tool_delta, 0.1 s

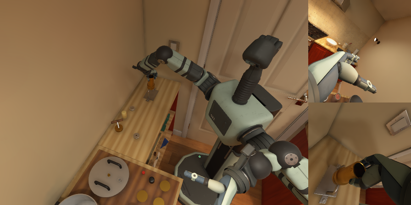R -24 899 1039, -1 100 2, 67 -1 74, 39, tips 11 13 104, 17 67 105, 3 63 105, -11 57 102. L 77 446 110, -99 -1 11, 11 -5 99, 81, tips 13 10 103, 18 -89 104, 3 -89 105, -11 -90 102. Base. Camera 1078, 0 75 66, 100 0 0

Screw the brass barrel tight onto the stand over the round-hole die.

R503496500500500553484t507541484i500472492m501484494r500500500 L500500501 B500500500
